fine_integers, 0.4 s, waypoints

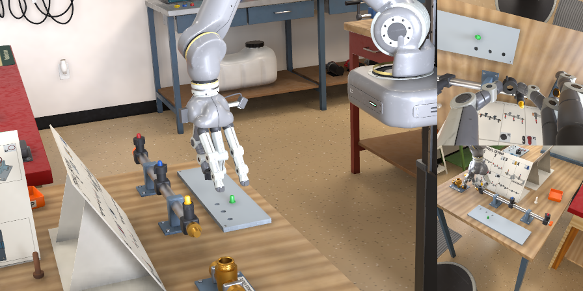R 521 11 163, 0 0 -100, -26 97 0, 26, tips 0 -26 175, 30 99 175, 0 23 178, -30 101 174. Base. Camera 786 1535 735, -17 -93 -32, -98 21 -7
52135,1132,16250,4074,-31136,53,2647,0,-2641,17539,3034,9896,17510,0,2336,17770,-3034,10060,17367,0,0,0

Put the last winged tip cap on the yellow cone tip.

56606,4896,16722,15764,-27157,-21,1150,0,-1560,17165,3034,9886,17518,0,653,17180,-3034,9494,17612,-5,-1,-4
